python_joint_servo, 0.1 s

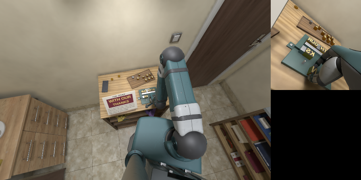R joints -21 69 131 -56 4, 381 140 30, -4 3 -100, 95 30 -3, 7, tips 14 31 124, 16 63 125, 7 44 63. Torso joints 879. Base. Head 14 63. Camera 1 188 950, 44 11 -89, 24 -97 0
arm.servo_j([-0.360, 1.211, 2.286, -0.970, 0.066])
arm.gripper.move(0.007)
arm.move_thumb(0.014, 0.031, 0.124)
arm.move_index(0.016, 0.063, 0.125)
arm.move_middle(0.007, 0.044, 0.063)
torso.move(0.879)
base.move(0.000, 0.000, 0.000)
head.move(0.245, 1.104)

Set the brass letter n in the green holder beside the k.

arm.servo_j([-0.336, 1.244, 2.291, -1.032, 0.309])
arm.gripper.move(0.000)
arm.move_thumb(0.017, 0.041, 0.121)
arm.move_index(0.016, 0.055, 0.123)
arm.move_middle(0.007, 0.045, 0.063)
head.move(0.243, 1.103)
